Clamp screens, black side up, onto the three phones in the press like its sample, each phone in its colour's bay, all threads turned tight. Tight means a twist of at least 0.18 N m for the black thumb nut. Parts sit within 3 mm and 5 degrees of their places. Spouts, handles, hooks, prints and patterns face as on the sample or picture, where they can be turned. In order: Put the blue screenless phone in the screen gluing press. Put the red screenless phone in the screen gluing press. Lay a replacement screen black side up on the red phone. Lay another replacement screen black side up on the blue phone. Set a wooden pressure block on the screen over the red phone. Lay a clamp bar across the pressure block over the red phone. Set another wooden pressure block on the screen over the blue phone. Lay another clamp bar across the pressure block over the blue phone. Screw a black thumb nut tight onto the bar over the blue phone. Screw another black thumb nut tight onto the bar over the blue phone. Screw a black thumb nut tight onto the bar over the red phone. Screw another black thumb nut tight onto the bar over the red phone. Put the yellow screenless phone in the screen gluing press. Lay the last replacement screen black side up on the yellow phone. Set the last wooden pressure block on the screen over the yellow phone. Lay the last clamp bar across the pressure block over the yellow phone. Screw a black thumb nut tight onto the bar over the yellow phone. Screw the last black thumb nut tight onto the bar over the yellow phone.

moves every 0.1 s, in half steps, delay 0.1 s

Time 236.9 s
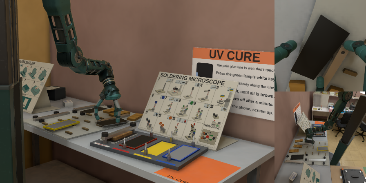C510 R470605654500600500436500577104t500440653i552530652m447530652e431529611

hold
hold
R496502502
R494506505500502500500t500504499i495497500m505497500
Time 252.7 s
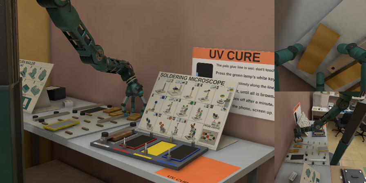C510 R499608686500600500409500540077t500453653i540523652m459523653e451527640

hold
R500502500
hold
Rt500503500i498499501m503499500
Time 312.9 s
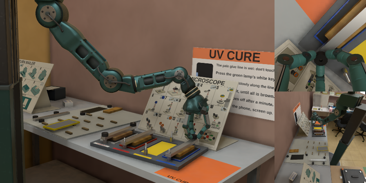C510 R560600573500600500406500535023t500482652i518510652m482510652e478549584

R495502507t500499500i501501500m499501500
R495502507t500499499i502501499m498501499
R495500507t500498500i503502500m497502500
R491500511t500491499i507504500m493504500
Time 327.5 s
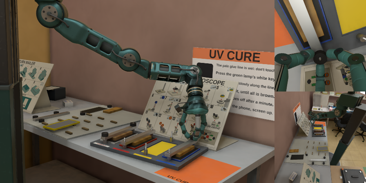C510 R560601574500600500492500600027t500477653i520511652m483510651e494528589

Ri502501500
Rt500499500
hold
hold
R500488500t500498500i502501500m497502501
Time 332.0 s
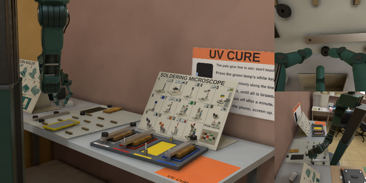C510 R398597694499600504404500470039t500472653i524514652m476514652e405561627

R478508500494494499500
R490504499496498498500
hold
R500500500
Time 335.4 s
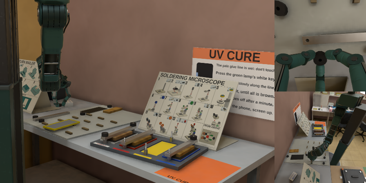C510 R403596695500600500404500473023t500480652i517510651m483510651e405560630

R619464481500518500500
R628476474498520498500
R629484468498520498500
R626492460500520498500
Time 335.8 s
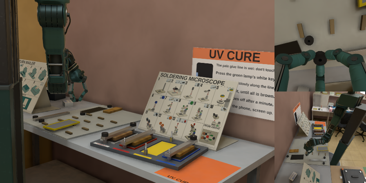C510 R428591690500600500401500487023t500480652i517510651m483510651e416562628

R623496452500518498500
R619498447500518498500
R618500441500520500500
R616502435500520500500
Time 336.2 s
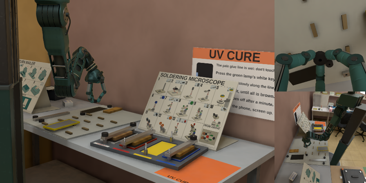C510 R453590679499600500400499501023t500480652i517510651m483510651e426565622

R613500429500518498500
R608500424500518498500
R604500420500520498500
R601500414498520498500
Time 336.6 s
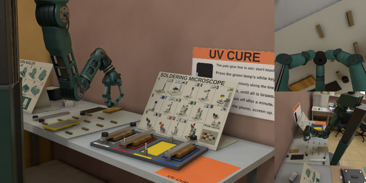C510 R474590666499600501401499512023t500480652i517510651m483510651e432566617

R597500413498518498500
R595500409500518498500
R590502404500520498500
R588502400500520498500
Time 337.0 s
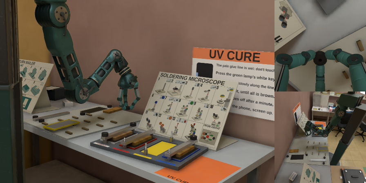C510 R494590647500600500403500526023t500480652i517510651m483510651e439567610

R583502396500518500500
R579502395498518500500
R575502391498520498500
R568500388500520498500
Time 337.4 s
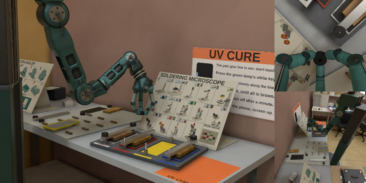C510 R511591625499600500408499539023t500480652i517510651m483510651e445567604

R564502384500520498500
R557502381498518498500i490496496m510496496
R553502379498518498500i490496496m510496496
R547502378500520498500i490496496m510496496
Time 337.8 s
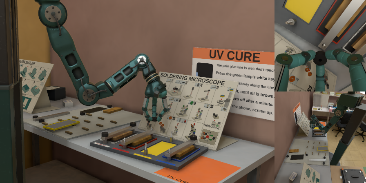C510 R524591601500600500414499551023t500480652i517510651m483510651e452566597

R541504375500520500500i490496496m510496496
R532504372498518500500i490496496m510496496
R526504370498518498500i490496496m510496496
R518504371498520498500i490496496m510496496
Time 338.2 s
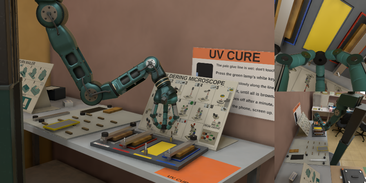C510 R532592575499600500422499562023t500480652i517510651m483510652e458563588

R512506372498520498500i490496496m510496496
R507506381500518500500i490496495m510496495
R500508391500516500500i490496495m510496495
R496506410498512498500i490496495m510496495
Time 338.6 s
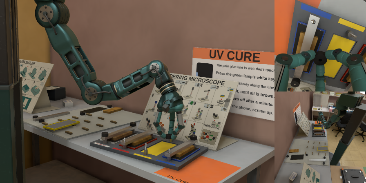C510 R534593549499600501431499572022t500480652i517510651m483510651e462560578

R494508430498510498500i490496496m510496496
R495504450i490496496m510496496
R494504468500506500500i490496496m510496496
R498502484i490496496m510496496
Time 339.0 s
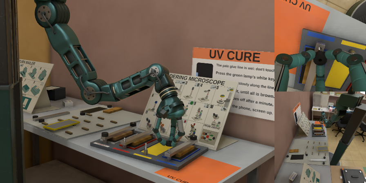C510 R533595535500600500436500576023t500480652i517510651m483510652e463559571

Ri490496496m510496496
R500500500498500500500i490496495m510496495
Ri490496495m510496495
Ri490496495m510496495
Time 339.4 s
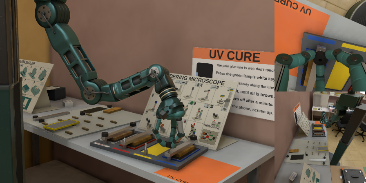C510 R533595534500600500437500577022t500480652i517510651m483510651e463558570

Ri490496496m510496496
R500504500i490496496m510496496
R502508500i490496496m510496496
R502512500i490496495m510496495
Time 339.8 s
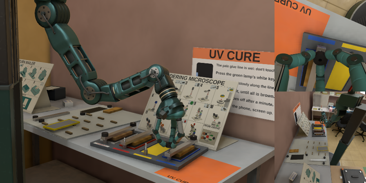C510 R533596534500600500437500577023t500480652i517510651m483510652e463558570

R500512500i490496495m510496495
R500512500i490496495m510496495
R500512500i490497496m510497496
R500512500i490497496m510497496
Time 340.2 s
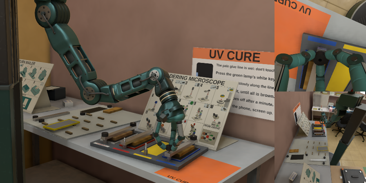C510 R533598534500600500437500577022t500480652i517510651m483510651e463559571

R500512500i490497496m510497496
R500508500i490497496m510497496
Rt500507497i490496495m510496495
R500502500i490497495m510497495
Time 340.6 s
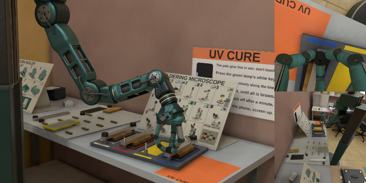C510 R533600534500600500437500577022t500480652i517510651m483510651e462559571

Ri490497495m511497495
Ri490497496m510497496
R500500502t500503499i495498499m505498499
R500500504t500499500i500500501m500500501
R501502508i501500500m499500500
R499502510t500499500i501501500m498501500
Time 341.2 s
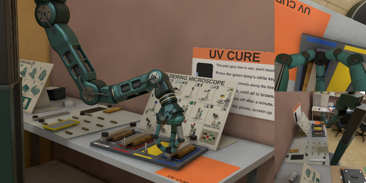C510 R533600534500600500437500577024t500479652i518510652m483510652e462559571

R499500510t500499499i502501499m498501499
R501500510t500498499i503502499m496502499
R502500516t500494499i506504500m493504500
R500498522t500494499m493504501
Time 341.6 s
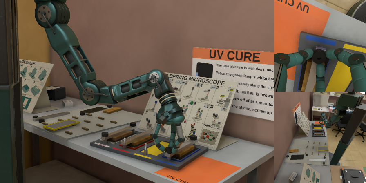C510 R533600535500600500437500577030t500475653i519511651m481511651e462560572

R487498509t500495499i505503501
R470498487t500497500
R454500485
R446500504502498500500t500503500
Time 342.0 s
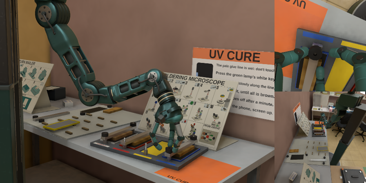C510 R530600536500600500436501577047t500464653i526515652m475515652e458562573

R461500530t500506499
R488500552t500508499
R522500550t500509499
R554500536500496500500t500507499
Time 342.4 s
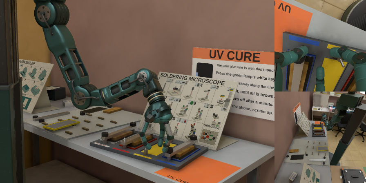C510 R522600541500600500437500578044t500469652i526515652m475515652e454564576

R558500500t500502500
R542502465t500499501
R508500449502498500500t500497501
R474498450t500495501
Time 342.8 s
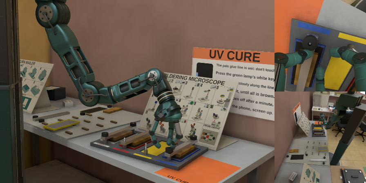C510 R533600541500600500435500576040t500475651i526515652m474515652e461560573

R448500469t500496501
R440502503500500500500t500501499
R457500533t500504499
R486500554500498500500t500506498
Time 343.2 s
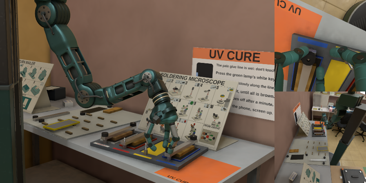C510 R526600536500600500435500576047t500464654i526515652m474515652e456563573

R522500552t500507498
R552500536
R554502500500496500500
R541502467
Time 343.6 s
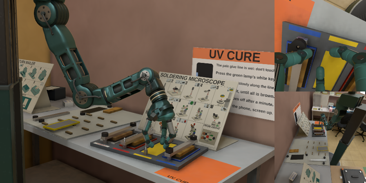C510 R527599544500600500434500575040t500474651i526515652m474515652e456563576

R509500451t500497502
R476498450t500495502
R450500469
R440502501500500502500t500501500
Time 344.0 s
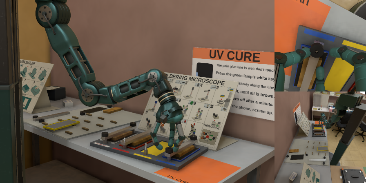C510 R532600537501600500433500574045t500468653i526515652m474515652e460561572

R457500533t500504499
R484502552500498502500t500506498
R518500552t500507498
R549500541t500507498
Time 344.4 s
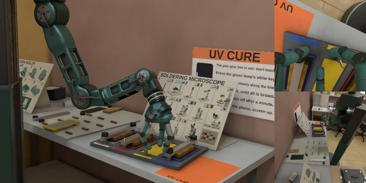C510 R522600539499600499434500575046t500466654i526515652m474515652e453564575

R557500506500496498500
R543504471500496500500t500498501
R509502451t500497501
R476498448t500495502
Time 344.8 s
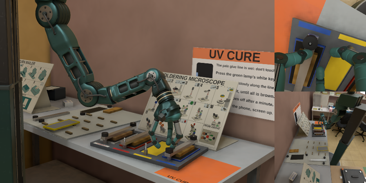C510 R532600542500600500432500573040t500474651i526515652m474515652e460561574

R452498469500500500500
R442500500
R455500531
R482502552500498502500t500506498
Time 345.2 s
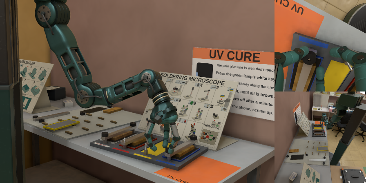C510 R526599536500600500431500573047t500464654i526515652m474515652e456563572

R516502553t500507498
R549502543t500506498
R557500508500496498500t500501500
R543502473t500497501
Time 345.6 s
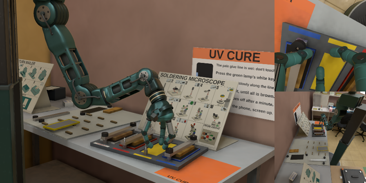C510 R526600544500600500431500573040t500475651i526515652m474515652e455564576

R511500453502498500500t500497501
R480498448t500494502
R477498458
R504500477t500501500
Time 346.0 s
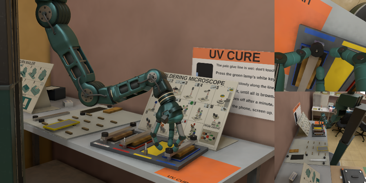C510 R532600537500600500430500571045t500468653i526515652m474515652e460561572

R521500492
R518500500
hold
Rt500501500
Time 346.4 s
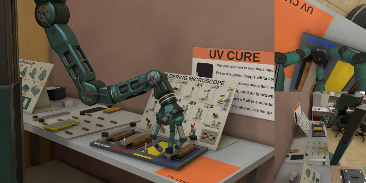C510 R533600534500600500430499571044t500469653i526515652m474515652e462559570

hold
R498500500
R496500500
R484500504
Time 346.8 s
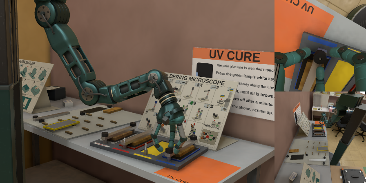C510 R533600534500600500430500571043t500470653i526515652m474515652e462559570

R467498508
R451500513
R448500522t500500499
R466502542t500504498
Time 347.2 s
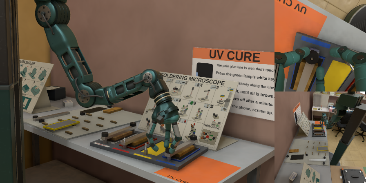C510 R526599535501600500430501572047t500465654i526515652m474515652e454564573

R498502557t500507498
R535500546t500506498
R559500524
R550502482
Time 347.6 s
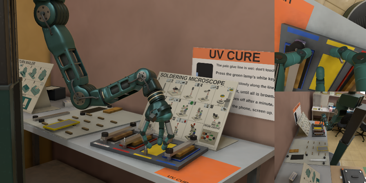C510 R525599543500600500431500572041t500473651i526515652m474515652e454564576

R531502452t500499502i498499501m502499501
R514500444t500498502i498499500m502499500
R503500451t500501501i493496498m507496498
R497502472t500507498i489494496m511494496
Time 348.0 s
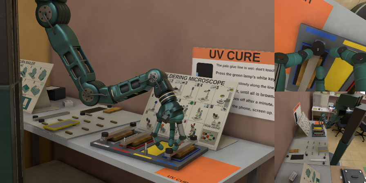C510 R533599538500600500430500571039t500474652i525514653m475514652e461560572

Rt500499501i500500501m500500501
Rm496502502
Rm494503502
R500500500t500503500i498499500m502499500
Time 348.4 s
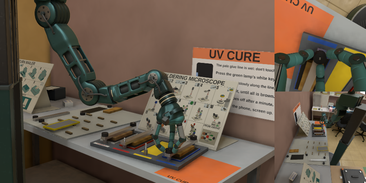C510 R533600534500600500430500571033t500475652i521512652m479512652e461559570

R500502500500502500500t500506500i495497500m504498500
R500504502500504500500
R502502502500506500500t500505500i496498500m504498500
R502502502500514500500t500501500i496497500m504498500
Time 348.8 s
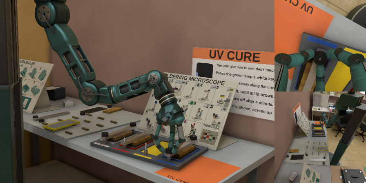C510 R533600534500600500431500572028t500478653i519511653m480511652e462559570

R500500502500546500500i499500500m504498500
R500500502500576500500t500506497i492496496m506497497
R500500500500590500500t500516493i483490490m515491491
R500500500500594500500t500523488i474485483m523487484
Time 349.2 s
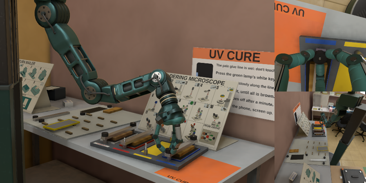C510 R533600534500600501455500590024t500479653i518510653m483510653e465558571

R500500500500596500500t500516493i482489490m516491491
R500498500500596502500t500517492i481489489m517490490
R500498502500594502500t500519491i478487487m520488488
R500498500500584500500t500515493i483490490m515491491
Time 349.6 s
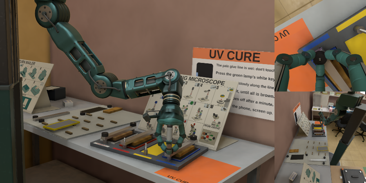C510 R533600534500600500522499598021t500480652i516509652m484509651e474551570

R500498500500550500500t500504498i495497498m505497498
R500498500500516500500t500499500i501500500m499500500
R500498502500496500500t500498500i501501500m499501500
R500500500500492500500t500498500i501501500m498501500
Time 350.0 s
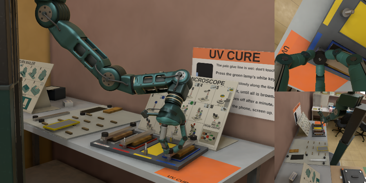C510 R533600534500600500557500582025t500479653i518510652m483510652e480545568

R500500500500492500500t500498500i502501500
R500500500500486500500t500497500i503502500m497502500
R500500502500454500500m498501500
R500500502500420500500i503501500m498501500
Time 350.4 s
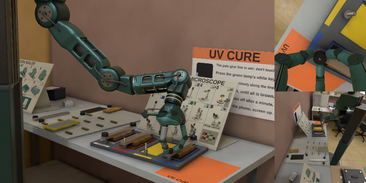C510 R533600534500600500548500588030t500476653i520511652m481511652e478547569

R498500500500404500500m498501500
R498500498500402500500
R498500498500402500500
R500500500500400498500t500504500i497498500m502499501
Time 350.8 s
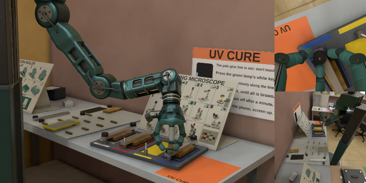C510 R533600534500600501492499600034t500475653i522513652m479512652e470554571

R500500500500402498500t500505500i496498500m503498501
R498500498500412500500t500505500i496498500
R498500498500448500500t500505500i496497500m505497500
R500500500500492500500t500502499i498499499m502499499
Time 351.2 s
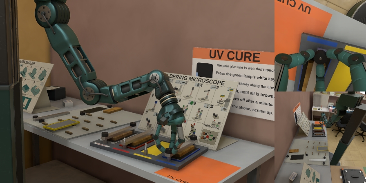C510 R533600534500600500431500572028t500478653i519511653m481511653e462559570

R500500502500544500500t500510496i488493494m512493494
R500500502500582500500t500517491i480488487m520488487
R500500502500600500500t500520490i477487486m523487486
R500498500500604500500t500522488i475485483m524486484
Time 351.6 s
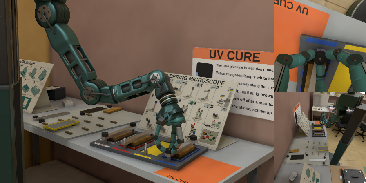C510 R533601534500600501455500589022t500480652i517510652m484509651e466557571

R500498502500604500500t500522488i474485483m525485483
R500498502498604500500
R500498502500602502500t500522488
R500498502500592502500t500516492i481489489m519489489
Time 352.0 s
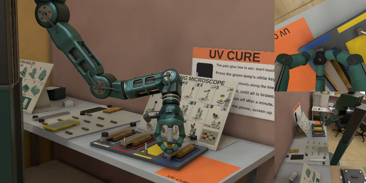C510 R533601534501600500518500598021t500481652i517510651m484509651e473552571

R500496500500556502500t500505498i494497497m506497497
R500496502500518502500t500499500i501500500m499500500
R498498502500498500500t500499500m499501500
R498498502500494500500t500499500i501501500m498501500
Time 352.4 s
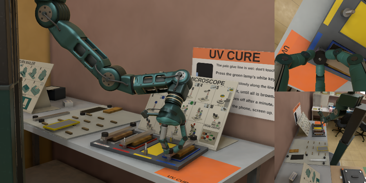C510 R533600534500600500556500583024t500479652i518510652m483510652e480544568

R498500500500494500500t500499500i502501500m498501500
R500500500500486500500t500498499m498501499
R500500500500454500500t500498499
R500500500500420500500m498501500
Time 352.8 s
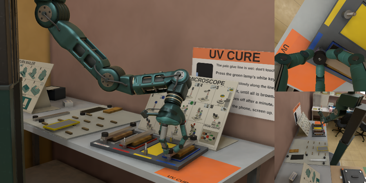C510 R533600534500600500551500586029t500477653i519511652m481511652e479546569

R498500500500404500500t500499500i502501500m498501501
R498500500500402500500m498501501
R500500500500402500500t500499501
R500500500500400500500t500502501i498499501m502499501
